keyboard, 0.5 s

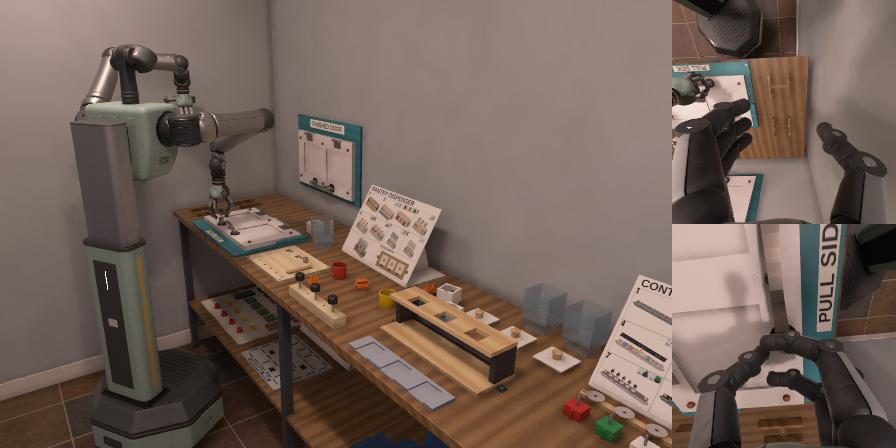R -530 720 2263, -1 100 0, -84 -1 -53, 33, tips 0 -26 144, 23 -13 126, 0 25 146, -23 -13 126. L -733 347 2547, 0 100 -1, -45 1 90, 76, tips 0 48 145, 23 -46 147, 0 -46 146, -23 -46 147. Base. Camera 1619, 0 32 95, 100 0 0

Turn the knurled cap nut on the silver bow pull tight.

R> d1 q57
